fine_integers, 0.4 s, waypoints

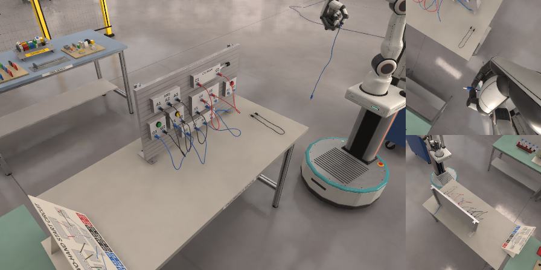R 430 -130 578, 2 87 -49, 24 -48 -85, 0, tips 24 51 155, 26 78 157, 9 64 89, -15 61 80, -31 59 72. Base. Camera 1922 771 1093, -44 -65 -63, -83 55 1
42964,-13001,57757,-20718,-2406,-1638,0,2433,5137,15506,2645,7797,15675,948,6416,8857,-1472,6109,7959,-3127,5926,7238,0,0,0

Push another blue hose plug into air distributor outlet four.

42993,-12973,57746,-20723,-2405,-1625,0,2434,5685,15253,2692,7149,15369,950,6420,8852,-1507,6158,7920,-3059,5917,7241,3115,7357,-961
